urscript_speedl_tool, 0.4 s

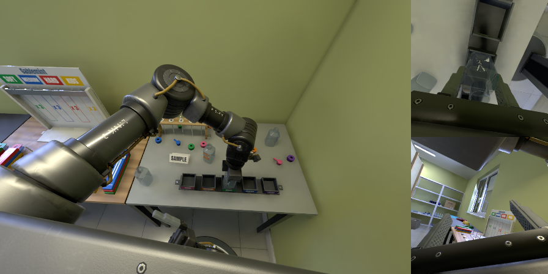R -154 458 53, -82 -50 27, 52 -47 71, 110. L 110 634 294, 0 100 -1, -5 -1 -100, 54. Base. Head 9 51. Camera 723, 0 77 64, 100 0 0

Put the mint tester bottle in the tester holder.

speedl(in_tool([0.000, 0.000, 0.000, 0.00, 0.00, 0.00]), a=5) # right
rq_move(0) # right
speedl(in_tool([0.001, 0.000, 0.008, 0.00, 0.00, 0.00]), a=5) # left
rq_move(137) # left
set_base([0.000, 0.000, 0.000])
set_head([0.00, 0.00])
